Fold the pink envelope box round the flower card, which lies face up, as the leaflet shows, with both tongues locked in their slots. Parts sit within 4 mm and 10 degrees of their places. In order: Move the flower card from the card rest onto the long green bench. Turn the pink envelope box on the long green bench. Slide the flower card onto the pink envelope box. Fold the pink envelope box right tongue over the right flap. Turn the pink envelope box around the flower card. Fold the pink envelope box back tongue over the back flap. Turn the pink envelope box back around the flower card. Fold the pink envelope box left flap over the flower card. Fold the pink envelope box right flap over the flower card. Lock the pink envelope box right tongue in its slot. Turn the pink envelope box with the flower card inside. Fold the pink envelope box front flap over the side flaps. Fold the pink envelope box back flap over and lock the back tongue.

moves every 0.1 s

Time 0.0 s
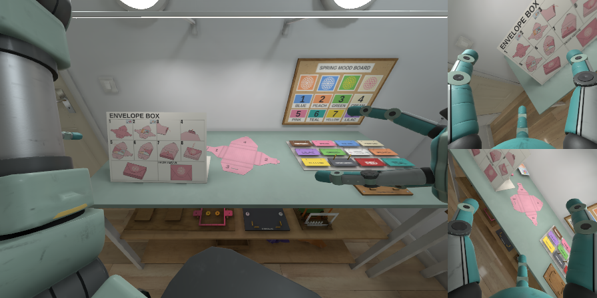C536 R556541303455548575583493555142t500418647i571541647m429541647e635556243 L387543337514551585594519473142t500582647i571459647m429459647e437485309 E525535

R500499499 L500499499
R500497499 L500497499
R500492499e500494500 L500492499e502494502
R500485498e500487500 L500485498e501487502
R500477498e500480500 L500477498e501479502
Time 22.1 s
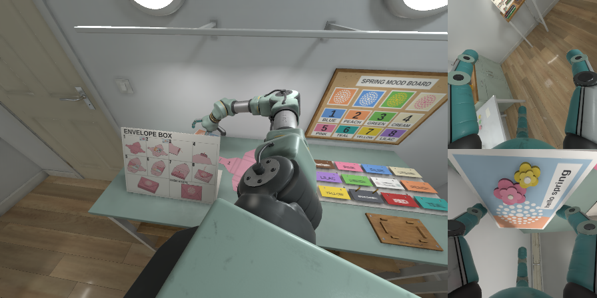C544 R469632420447581526427472437111t500432646i556534646m451528647e553560364 L385540122416551519532519593142t500582647i571459647m429459647e414482171 E438544

R532490473t500503501m497502500
R522493481i497496501m497502500
hold
hold
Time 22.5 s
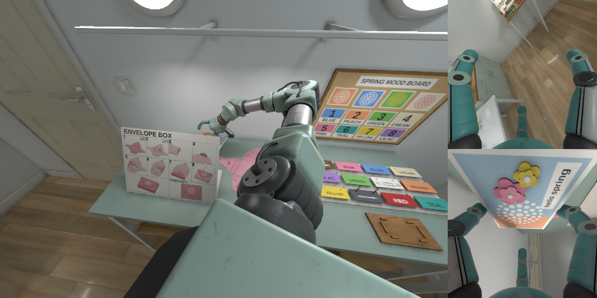C544 R478630413447581526427472437115t500431647i557534646m448530647e561552361 L385540122416551519532519593142t500582647i571459647m429459647e414482171 E438544

R499499499499500500500
R500498500t500505501i494494501m502499500
Rt500506501i493494501m503498500
Ri493493501m504498500
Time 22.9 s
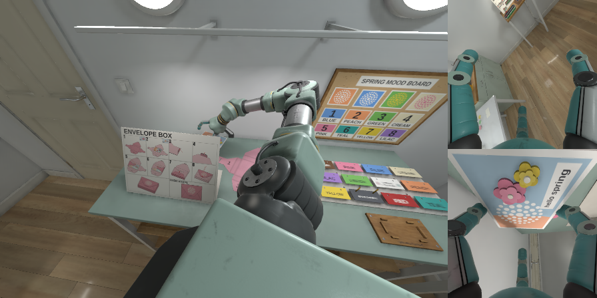C544 R478630413447581525427471438113t500431647i556534647m449530647e561552361 L385540122416551519532519593142t500582647i571459647m429459647e414482171 E438544

hold
Ri495493501m501499500 B493498495
Rt500504500i496494501m499501500 B481494485
R503498498i497495500m497501500 B468490474
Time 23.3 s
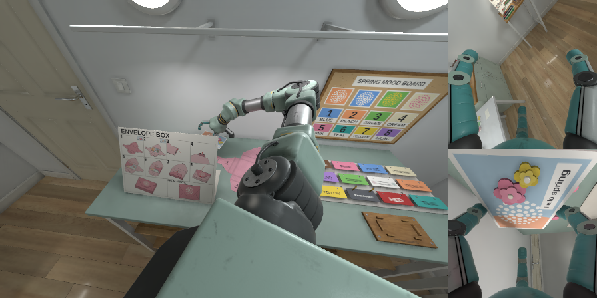C544 R479630413447581525427472438112t500431647i556534647m451529647e565552361 L385541122416551519532519593142t500582647i571459647m429459647e417481170 E438544

Rt500503500m497502500 B457486465
Ri498496500 B448484459
Rm498501500 B443483455
Ri498497501 B441482453
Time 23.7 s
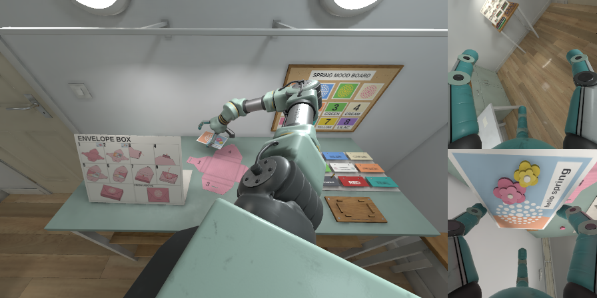C544 R478630412446581525427471438114t500431646i557534646m448530647e562552360 L386540122416550519532519593142t500582647i571459647m429459647e415481169 E438544

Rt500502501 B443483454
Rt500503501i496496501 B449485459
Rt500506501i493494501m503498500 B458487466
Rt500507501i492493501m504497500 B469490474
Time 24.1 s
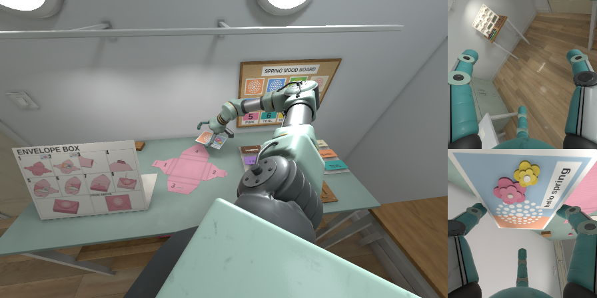C544 R476630413446581525428471437114t500431647i557534646m448530647e559553361 L384540122416550519532519593142t500582647i571459647m429459647e412482171 E438544

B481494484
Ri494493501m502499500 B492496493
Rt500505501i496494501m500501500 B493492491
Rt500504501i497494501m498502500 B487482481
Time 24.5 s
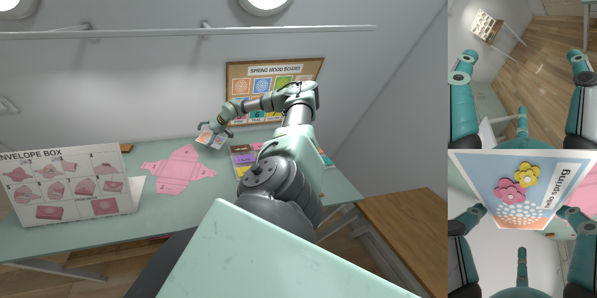C544 R477630413447581525427471437111t500431647i556534646m451528647e561553362 L384541122416551519532519593142t500582647i571459647m429459647e414482172 E438544

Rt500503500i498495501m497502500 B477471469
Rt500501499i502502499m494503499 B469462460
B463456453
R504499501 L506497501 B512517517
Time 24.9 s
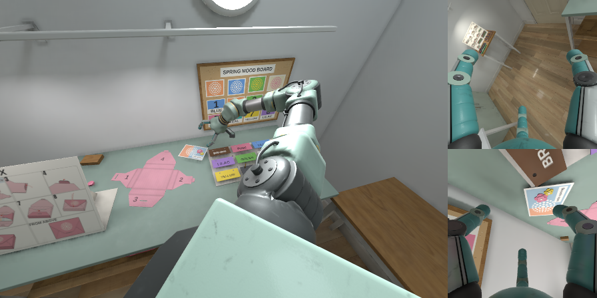C544 R479630413447581525427471438110t500436647i554531647m446531647e563552361 L386540123416550519532519593142t500582647i571459647m429459647e417481171 E438544

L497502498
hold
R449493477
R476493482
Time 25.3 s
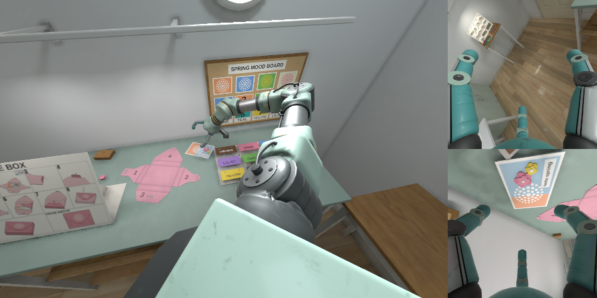C545 R470630408446581523427469439112t500436647i555532646m445532646e557554359 L377544117417552519532517593142t500582647i571459647m429459647e405489164 E438544

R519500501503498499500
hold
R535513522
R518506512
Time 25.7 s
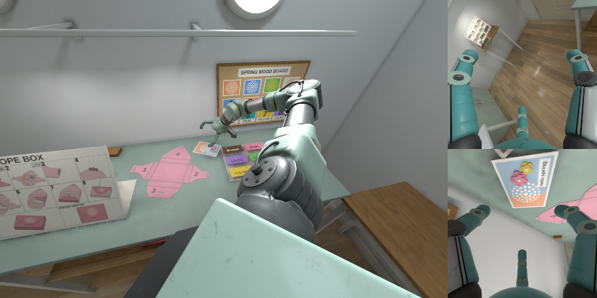C544 R482631415447581525427472438112t500436647i555532646m445532646e565552362 L390539125415550519532520593142t500582647i571459647m429459647e422478174 E438544

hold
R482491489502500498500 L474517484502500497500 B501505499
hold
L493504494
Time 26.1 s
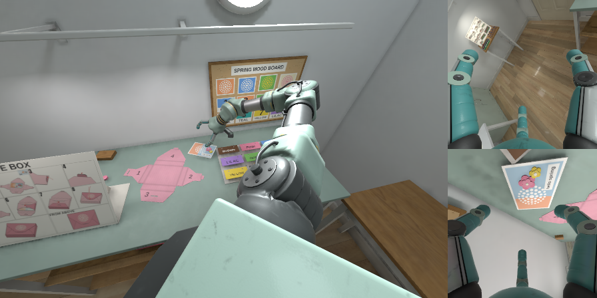C544 R477629412447581526427472438112t500436647i555532646m445532646e562552361 L384542121416551519532518593142t500582647i571459647m429459647e413483169 E438544

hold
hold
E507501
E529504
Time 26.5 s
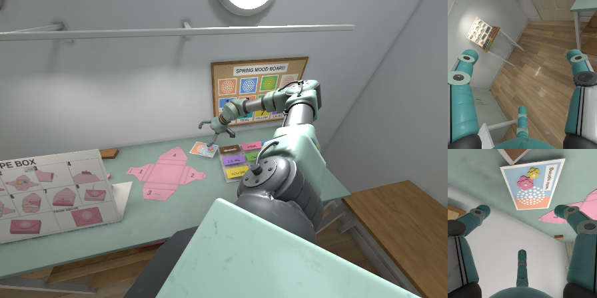C544 R480630413447581526427471438112t500436647i555532646m445532646e561552360 L385539124415550519532519593142t500582647i571459647m429459647e414481171 E438544

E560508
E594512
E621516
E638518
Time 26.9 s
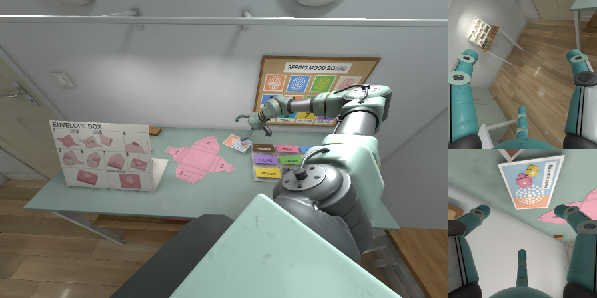C547 R541629410459581542410472466112t500436647i555532646m445532646e603551333 L356540168427551546561519577142t500582647i571459647m429459647e401481204 E458546

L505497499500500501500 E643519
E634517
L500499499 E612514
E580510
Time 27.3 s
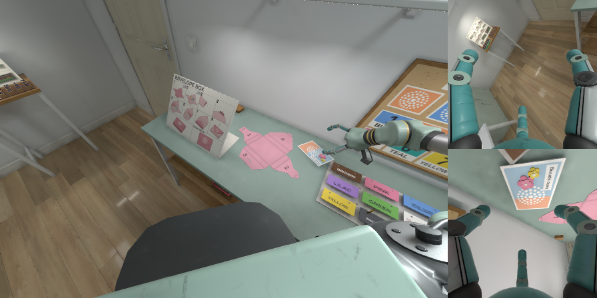C551 R634628358489581558406472521112t500436647i555532646m445532646e642550260 L346538258464550579593519530142t500582647i571459647m429459647e402479264 E491551

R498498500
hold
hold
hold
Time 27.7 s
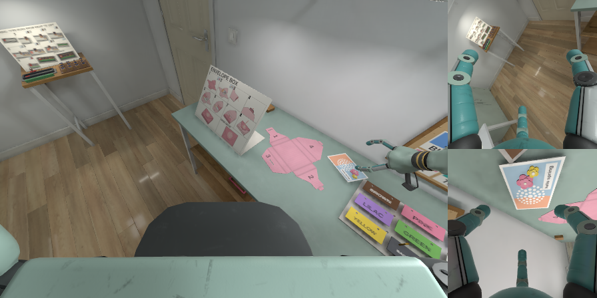C552 R652627336498581559411472535112t500436647i555532646m445532646e645550238 L352537282477550583597519515142t500582647i571459647m429459647e409479279 E500552

hold
hold
hold
R494506509499497500500t500495500i504503500m496503500
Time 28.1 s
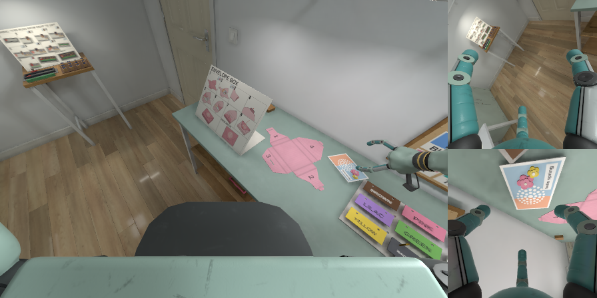C552 R652628336498581559411472535112t500436647i555532646m445532646e645550238 L352537282477550583597519515142t500582647i571459647m429459647e408479279 E500552

R489515519498494500500t500492500i507504500m493504500
R485521526497492500500
R487521526497493500500i504502500
R489520522497494500500
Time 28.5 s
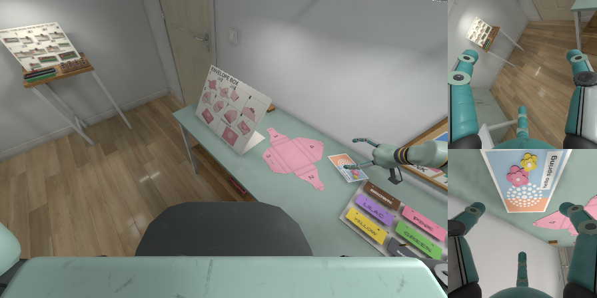C552 R647636345492583555408473528127t500428647i562536646m438536646e644558247 L352537282477550583597519515142t500582647i571459647m429459647e408479279 E500552

R491519516498495500500
R494517508
R497515503
R499513500
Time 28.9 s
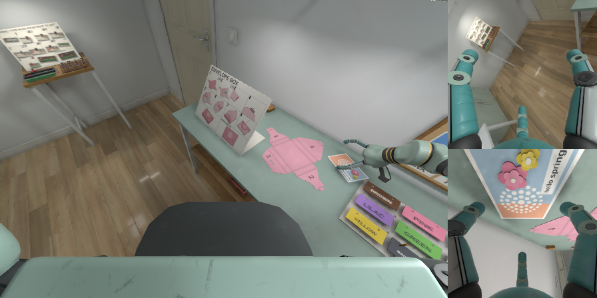C552 R646643349490584554407473525128t500428646i562536646m438536646e642564253 L352537282477550583597519515142t500582647i571459647m429459647e408478279 E500552

R499512499
R499510499
R500507499
R499503500
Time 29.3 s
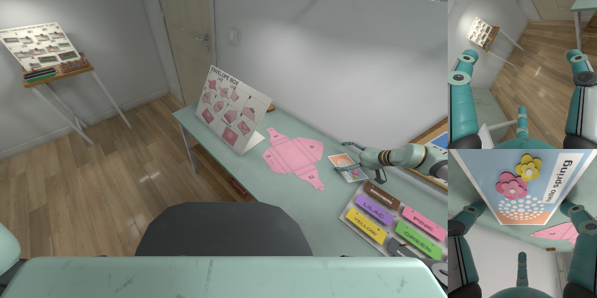C552 R646646349490584554407473525128t500428646i562537646m438536646e642566254 L352537282477550583597519515142t500582647i571459647m429459647e408478279 E500552

R499501499
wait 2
Rt500505500i496496500m504498500
Rt500506500i495496500m505497500
hold
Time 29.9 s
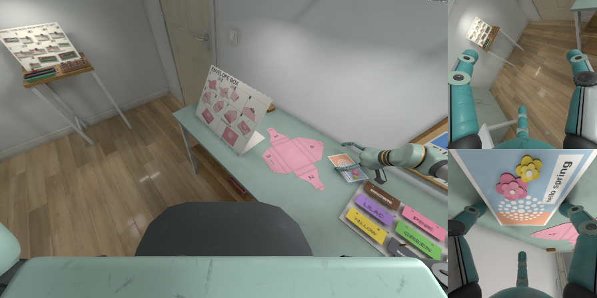C552 R646646349490584554407473525121t500431646i559535646m441534646e642566255 L352537282477550583597519515142t500582647i571459647m429459647e409479279 E500552

Ri496497500m504498500
Rt500502500
Rt500502500i498498501
Rt500500501i496497501m503498500
Rt500504501i492494501m507496501
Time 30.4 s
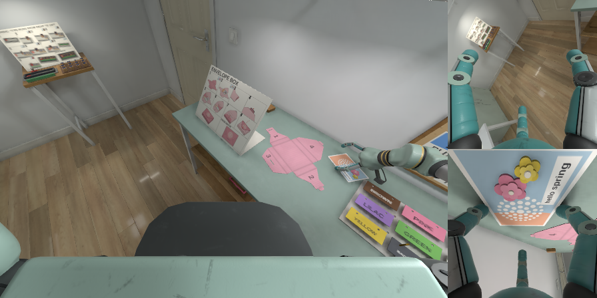C552 R646647349490584554407473525114t500434646i556533646m445532646e642566254 L352537282477550583597519515142t500582647i571459647m429459647e409479279 E500552

R499499499500500500500t500506501i491494501m508495501
hold
Ri495496500m504498500
Rt500502500i497496500m501500500
